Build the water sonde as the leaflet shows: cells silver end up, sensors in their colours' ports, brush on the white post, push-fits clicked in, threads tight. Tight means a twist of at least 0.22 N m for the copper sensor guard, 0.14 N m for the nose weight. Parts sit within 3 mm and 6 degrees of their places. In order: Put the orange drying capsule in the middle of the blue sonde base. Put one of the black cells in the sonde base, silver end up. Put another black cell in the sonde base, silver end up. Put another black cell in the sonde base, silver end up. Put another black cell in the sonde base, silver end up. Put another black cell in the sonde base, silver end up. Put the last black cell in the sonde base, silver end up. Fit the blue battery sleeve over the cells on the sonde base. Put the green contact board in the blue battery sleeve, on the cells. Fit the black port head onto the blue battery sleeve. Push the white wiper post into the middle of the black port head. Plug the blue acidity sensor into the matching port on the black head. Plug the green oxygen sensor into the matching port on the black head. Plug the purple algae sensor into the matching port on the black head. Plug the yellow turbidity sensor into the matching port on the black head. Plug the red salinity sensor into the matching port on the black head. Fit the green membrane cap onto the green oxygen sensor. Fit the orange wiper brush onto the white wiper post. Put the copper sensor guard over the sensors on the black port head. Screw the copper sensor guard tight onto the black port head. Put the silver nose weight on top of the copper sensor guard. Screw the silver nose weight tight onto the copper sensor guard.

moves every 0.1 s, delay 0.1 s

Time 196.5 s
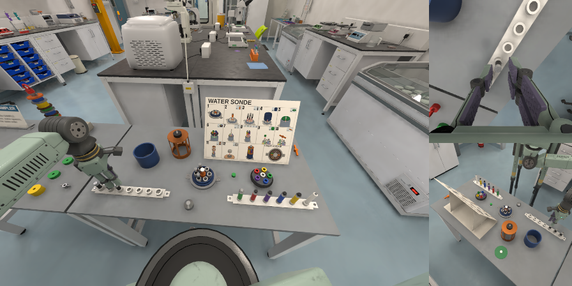C545 R402625320500600500543500410026e409563230

hold
hold
R501500500
R501501500
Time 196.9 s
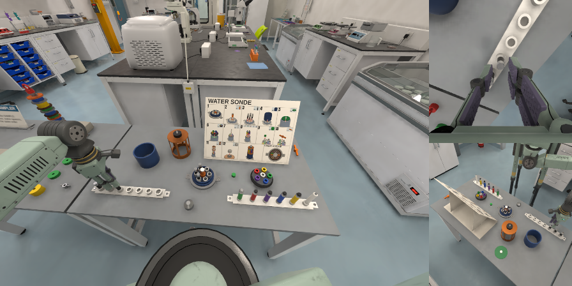C545 R401625320500600500543500410026e409563230

R501505500
R500510500
R500512500
R500510500
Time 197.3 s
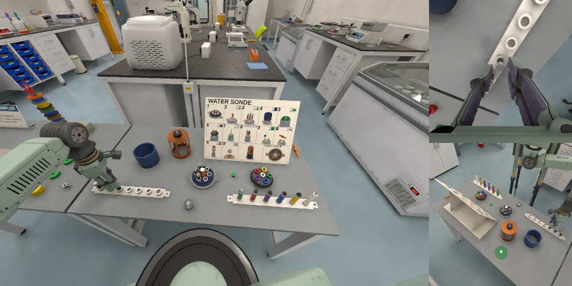C545 R401628320500600500543500410026e409564230

R500507500
R500504500
R500502500
hold
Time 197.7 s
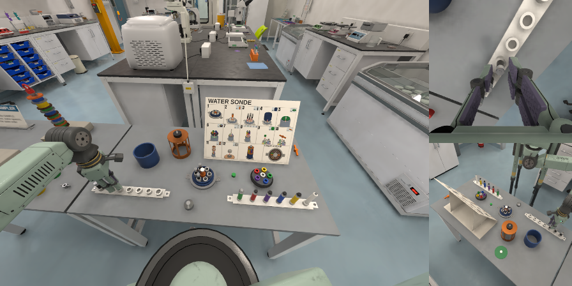C545 R401631320500600500543500410026e409565230

R501500500499501500474
hold
R500500500500500500500
hold
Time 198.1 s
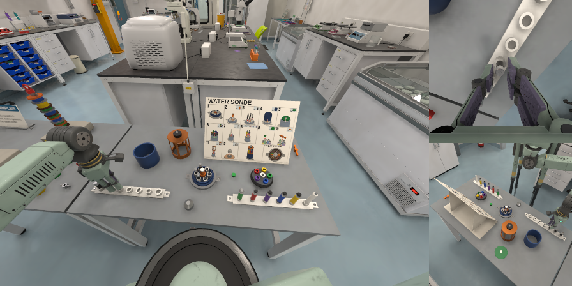C545 R402631320500600499543500410016e409565230

hold
hold
hold
hold
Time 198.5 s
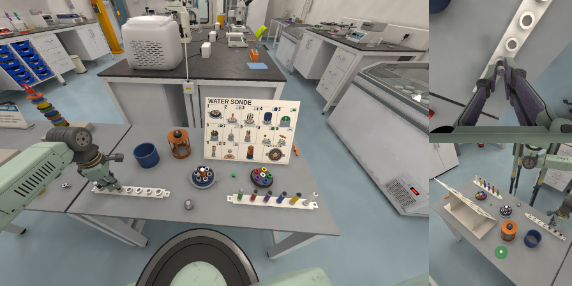C545 R401631320500600500543500410012e409565230

R500495500
R500486500
R503476501500499500500
R508470502500498500500
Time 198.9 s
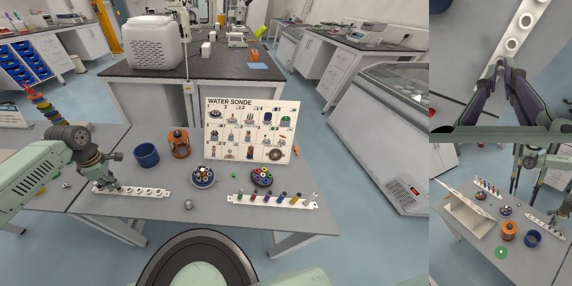C545 R402627320500600500543500410012e409563230

R520473505500494500500
R535482509500489500500
R546490512499486500500
R552493513500485499500
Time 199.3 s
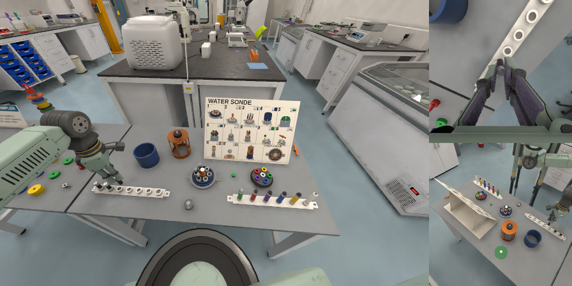C545 R412617323499600500553500415012e410556234

R552495513500484499500
R553494513500484499500
R553494513500484500500
R554494513500484500500e502490527
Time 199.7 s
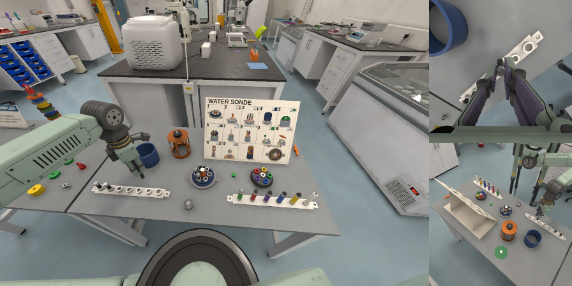C545 R434615328499600499571500429012e411550243

R553494512500484499500e499504532
R553494513500484499500e501502535
R553494513501484499500e506496537
R554494513500483500500e506500541
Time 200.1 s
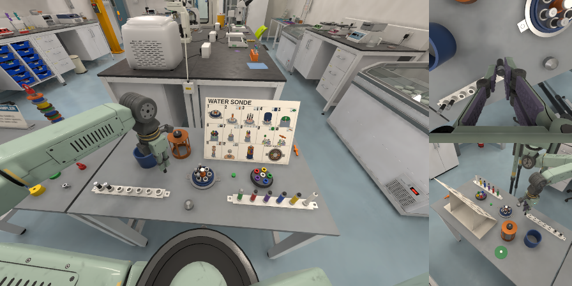C545 R456613333499600499585500447012e413549257

R552494513500484500500e508501542
R553495513500484499500e511503546
R552496513500484499500e513504545
R549498512501485499500e517500542
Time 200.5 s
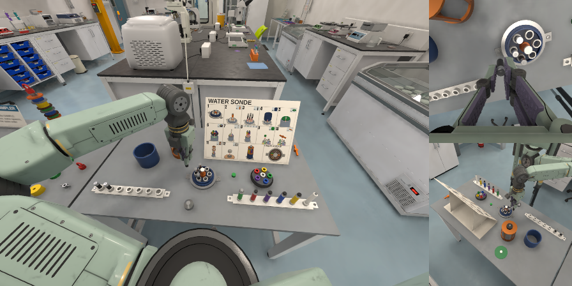C545 R481610339499600499596500471012e417550276

R540507510501488500500
R525520506500492500500
R511527502500496499500
R503525501
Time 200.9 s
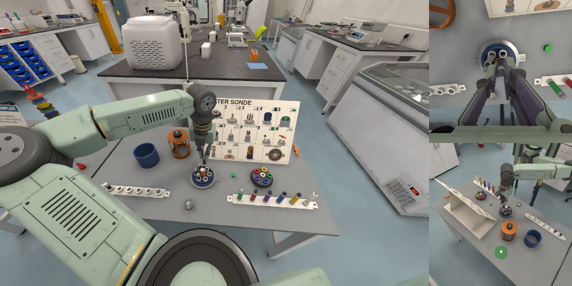C545 R492615342499600499599501483012e422551286

R500517500
R500508500
hold
hold
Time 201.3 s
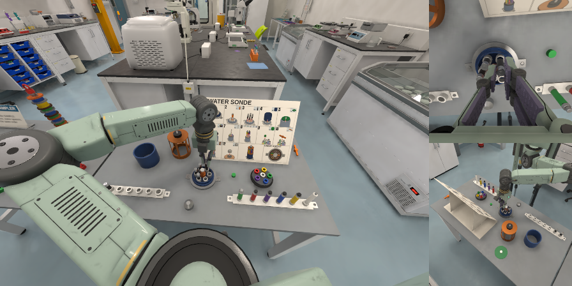C545 R493621342500600500599500483012e421553287

R499503500499500499500
R499507501498500498500
R499508501
R500507501
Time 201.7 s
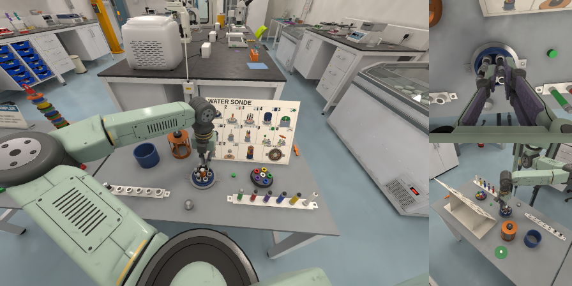C545 R492624342502600498599498483012e421555287

R500508500
R500510500
R500508500
R500506500
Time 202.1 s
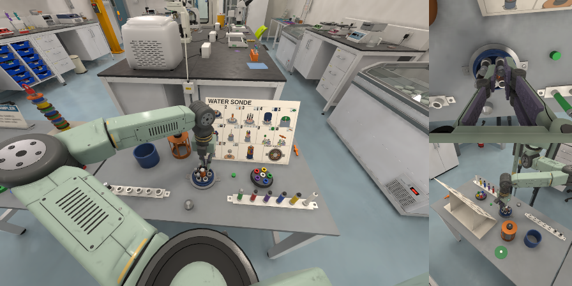C545 R492627342502600498599498483012e421556288

hold
hold
R500501500500500500510
R501500499500500500504
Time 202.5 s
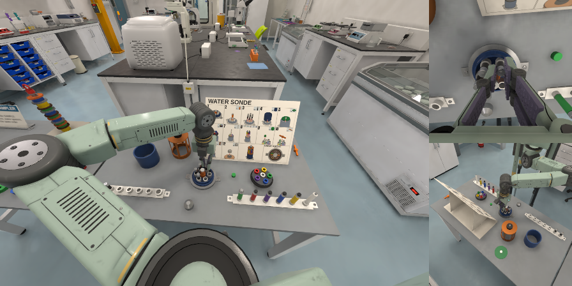C545 R492628342502600498599498483015e421556288

R501491499
R498480499
R488477498500502500500
R476482495500505500500
